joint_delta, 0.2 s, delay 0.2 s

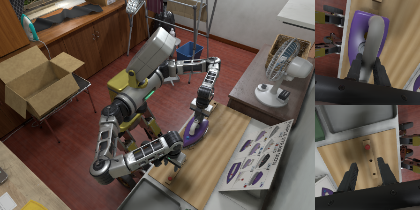R joints 100 56 -83 111 -79 102 -31, 400 -231 173, 0 0 -100, -100 2 0, 42. L joints 98 36 -84 114 101 -97 -10, 373 103 152, 0 -1 -100, 100 1 0, 24. Torso joints 329. Base. Camera 602 -630 1065, -39 56 -74, 82 57 0

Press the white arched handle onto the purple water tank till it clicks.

L492504496516492507510490 B500500500
